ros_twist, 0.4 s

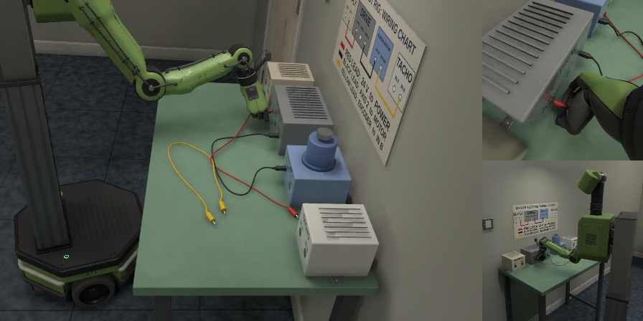R 608 -309 33, 47 34 -81, -11 -89 -44, 1, tips 18 35 105, 19 57 108, 7 45 63, -10 43 56. Base. Camera -40 -1515 857, 35 72 -60, 92 -37 9

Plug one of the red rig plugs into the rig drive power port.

twist: {linear: {x: 0.013, y: -0.001, z: 0.001}, angular: {x: 0.00, y: 0.00, z: 0.00}}
gripper: {position: 0.000}
thumb: {thumb_x: 0.000, thumb_y: 0.000, thumb_z: 0.000}
index: {index_x: 0.000, index_y: 0.000, index_z: 0.000}
middle: {middle_x: 0.000, middle_y: 0.000, middle_z: 0.000}
ring: {ring_x: 0.000, ring_y: 0.000, ring_z: 0.000}
cmd_vel: {linear: {x: 0.000, y: 0.000}, angular: {z: 0.000}}
